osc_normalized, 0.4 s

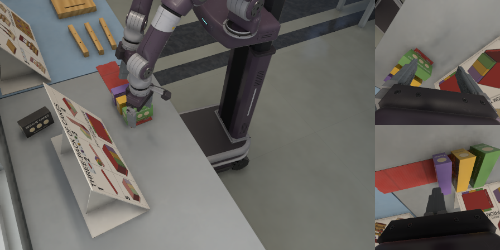R 505 140 955, 33 15 -93, -18 98 10, 0. L 497 358 971, 4 -5 -100, 72 70 0, 94. Base. Camera 664 1129 1888, -26 -57 -78, -94 34 6

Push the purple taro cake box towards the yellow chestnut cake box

[0.024, -0.126, -0.236, 0.160, 0.090, 0.064, 1.00, 0.001, -0.002, 0.000, 0.000, 0.000, 0.000, -1.00, 0.000, 0.000, 0.000]
